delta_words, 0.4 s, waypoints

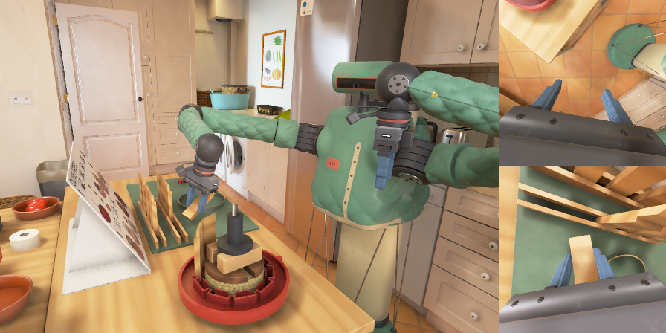R -171 410 931, -25 96 7, -80 -25 54, 40. L 312 216 667, 0 100 0, 53 0 85, 76. Base. Camera 476, 1 28 96, 100 -2 0

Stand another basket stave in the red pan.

R right 6 up 1 away 1 tipaway 17 ccw 2 tipright 14 close 10 L right 0 B500500500
